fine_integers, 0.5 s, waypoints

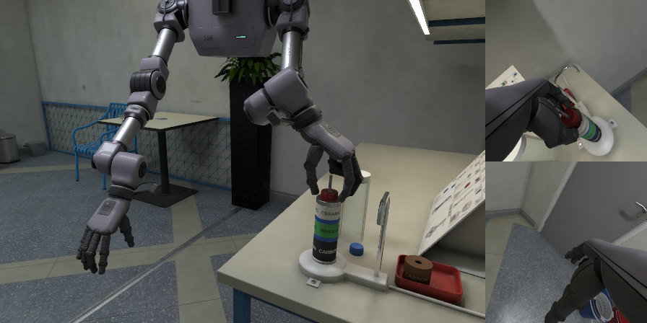R 617 -82 786, 0 0 -100, 100 0 0, 96, tips 15 -12 123, 26 105 124, 5 106 125, -16 106 122, -40 102 103. L 551 410 995, 0 0 -100, -22 -98 0, 40, tips 15 -19 124, 23 -74 126, 5 -74 125, -11 -40 66, -27 -37 59. Base. Camera 1162 442 1226, -91 -32 -28, -33 94 0
61697,-8188,78568,-22214,-22213,5,9600,1502,-1204,12307,2592,10543,12444,500,10633,12532,-1610,10619,12174,-3972,10202,10318,55095,41008,99525,-31183,3475,-70,3965,1549,-1943,12435,2294,-7428,12554,500,-7388,12525,-1133,-4033,6573,-2698,-3728,5926,0,0,0

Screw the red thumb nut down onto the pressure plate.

61789,-8194,78593,-22216,-22219,-1,9600,1499,-1201,12307,2591,10539,12445,500,10631,12533,-1610,10615,12175,-3972,10200,10320,55208,41007,99496,-31164,3499,-52,973,1505,-3024,12441,2193,-6248,12574,500,-6268,12538,-1141,-4032,6583,-2703,-3735,5915,17,-14,-1
